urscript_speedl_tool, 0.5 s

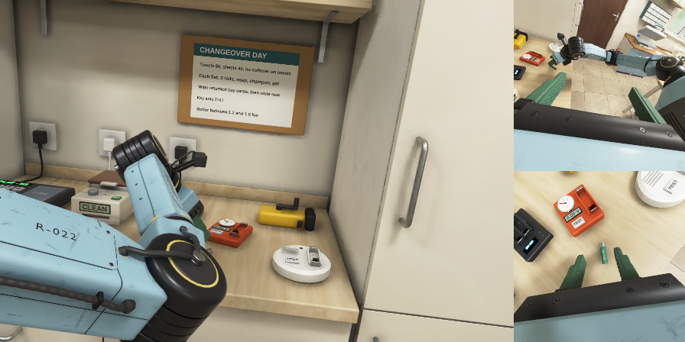R -96 324 697, 41 80 43, 74 -1 -68, 50. L -482 47 611, 89 31 -33, -29 -17 -94, 110. Camera 390, 3 26 97, 100 -10 0

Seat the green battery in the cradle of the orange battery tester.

speedl(in_tool([-0.003, 0.000, 0.037, -0.07, -0.03, 0.09]), a=5) # right
rq_move(139) # right
speedl(in_tool([0.000, 0.000, 0.000, 0.00, 0.00, 0.00]), a=5) # left
rq_move(0) # left
